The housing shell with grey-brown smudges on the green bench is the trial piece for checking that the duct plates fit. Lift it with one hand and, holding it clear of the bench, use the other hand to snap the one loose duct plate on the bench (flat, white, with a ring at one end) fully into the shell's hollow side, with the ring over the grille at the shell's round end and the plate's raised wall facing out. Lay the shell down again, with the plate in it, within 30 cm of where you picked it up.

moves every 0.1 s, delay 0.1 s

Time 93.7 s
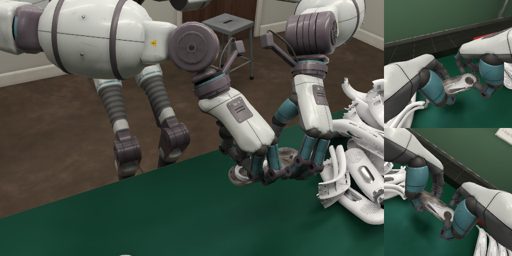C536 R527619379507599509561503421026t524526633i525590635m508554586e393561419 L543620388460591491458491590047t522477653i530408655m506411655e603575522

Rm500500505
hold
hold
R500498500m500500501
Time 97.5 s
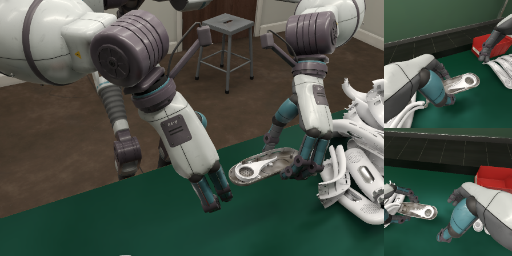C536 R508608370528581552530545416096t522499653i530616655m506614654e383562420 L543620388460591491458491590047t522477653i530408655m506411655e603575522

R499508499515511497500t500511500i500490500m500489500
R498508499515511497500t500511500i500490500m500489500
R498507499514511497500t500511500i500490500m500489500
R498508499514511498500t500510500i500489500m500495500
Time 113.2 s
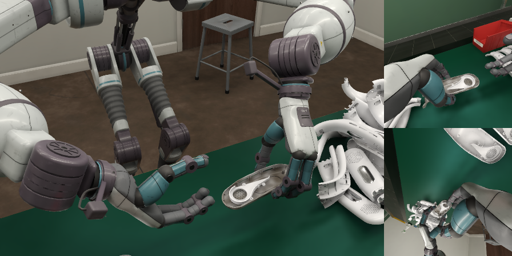C536 R503617369589489544510599503075t521510653i530605655m506605655e367586423 L539635388468594493457492590048t522477653i530407655m506411655e601578519

R489480498 L493536501501500494500e493510490
R491487499 L495531501501500495500
R494491499 L496525501501500497500
R497494499 L498516500
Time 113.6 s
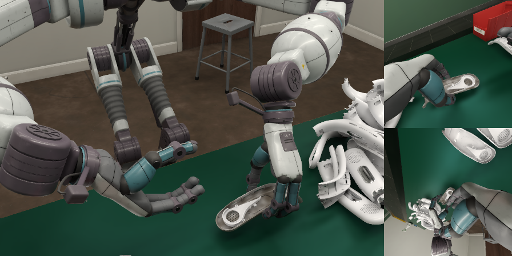C536 R499609369589490544510599504075t521510653i530605655m506606655e364583424 L537650389475597495456493590048t522477653i530407655m506411655e599583516

L500511500
L501507500
L500506500
hold
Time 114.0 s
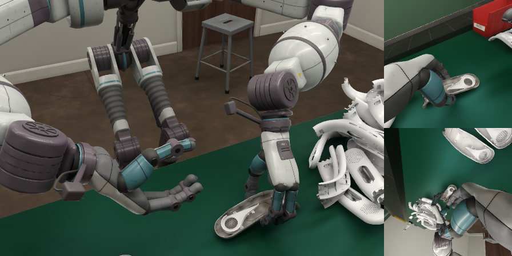C536 R499608369589489544510599504075t521510653i530605655m506606655e363582425 L537655389476597495456493590048t522477653i530407655m506411655e598586515

L500502500
R500500500
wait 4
R499500499
hold
hold
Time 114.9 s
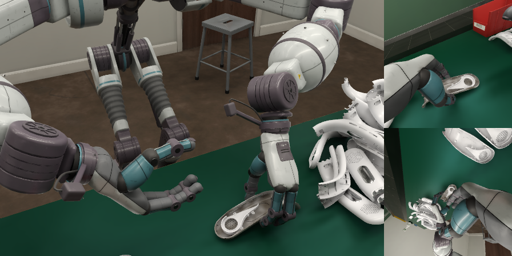C536 R498608368589489544510599504075t521510653i530605655m506606655e364582425 L537655389476597495456494590047t522477653i530407655m506411654e598587515

hold
Lt500499500i500502500
Lt500501500i500501500
Li500499500m500499500
hold
Lt500501500i500498500m500498500
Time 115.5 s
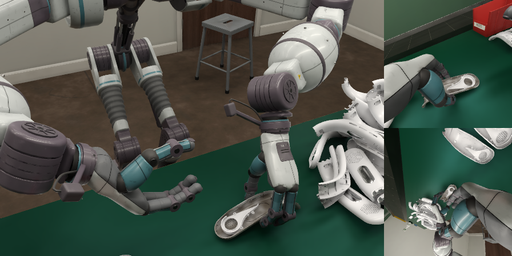C536 R498608368589489544510599504075t521510653i530605655m506606655e363582425 L537655389476597495456493590049t521478653i530407655m506411654e598587515

Lm500498500
Lt500505500i500495500m500494500
Lt500507500i500493500m500490500
Lt500505500i500495500
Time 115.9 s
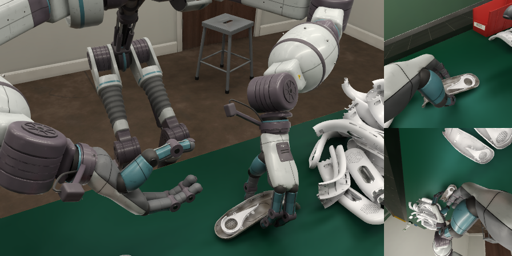C536 R498608368589489544510599504075t521510653i530605655m506606655e363582425 L537655389476597495456493590051t521479653i530405655m506409655e598587515

hold
hold
hold
L501498500t500502500i500498500m500498500
L502494501t500506500i500495500m500494500
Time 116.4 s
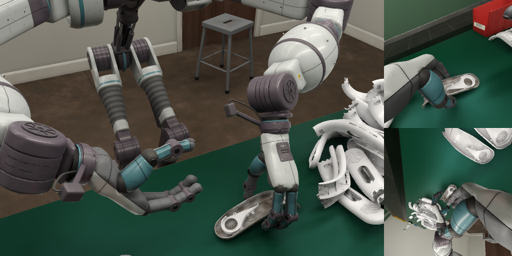C536 R498608368589489544510599504075t521510653i530605655m506606655e363582425 L537655389476597495456493590065t521484653i530399655m506400655e598587515

L503487501t500502500i500498500m500498500
L504479501t500504500i500496500m500496500e502486502
L505470501t500504500i500496500m500496500e503481503
L505461501e504479505
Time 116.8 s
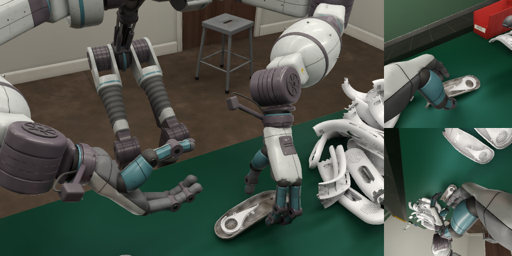C536 R498608368589489544510599504075t521510653i530605655m506606655e363582425 L538650389476597495456494590072t521488654i530396655m506396655e599584516

L505456501e502479503
L505452501e502476504
L504459501
L502470501
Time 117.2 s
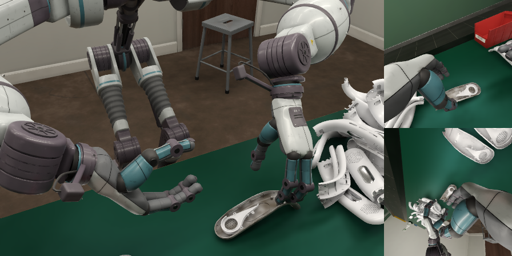C536 R498608368589489544510599504075t521510653i530605655m506606655e364582425 L540632389476597495456494590079t521492654i530392655m506392655e600574518

L501483500
L501494500
hold
hold
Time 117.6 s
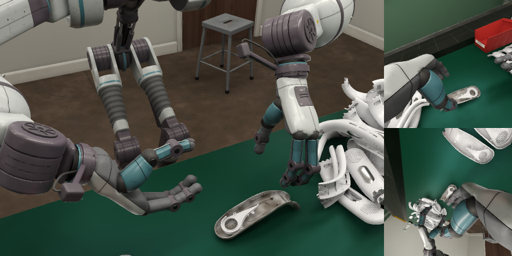C536 R498608368589489544510599504075t521510653i530605655m506606655e364582425 L541623390476597495456494590079t521492654i530392655m506392655e600571518

hold
hold
hold
L501500500
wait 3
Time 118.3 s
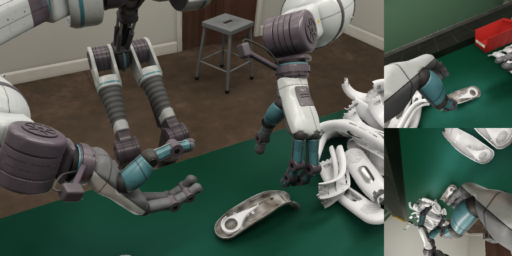C536 R498608368589489544510599504075t521510653i530605655m506606655e363582425 L541623390476597495456493590079t521492654i530392655m506392655e600571518

hold
hold
hold
hold
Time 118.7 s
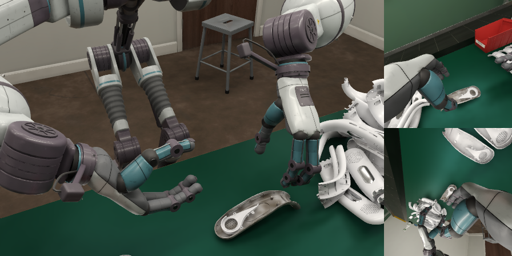C536 R498608368589489544510599504075t521510653i530605655m506606655e364582425 L541623390476597495456493590079t521492654i530392655m506392655e600571518

hold
hold
hold
hold
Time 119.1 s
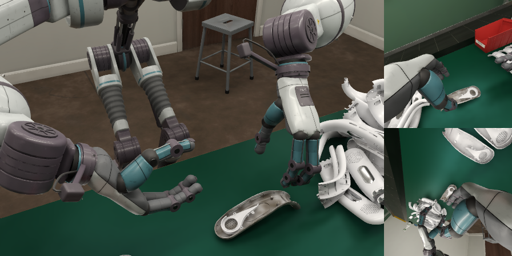C536 R498608368589489544510599504075t521510653i530605655m506606655e363582425 L541623390476597495456493590079t521492654i530392655m506392655e600571518

done
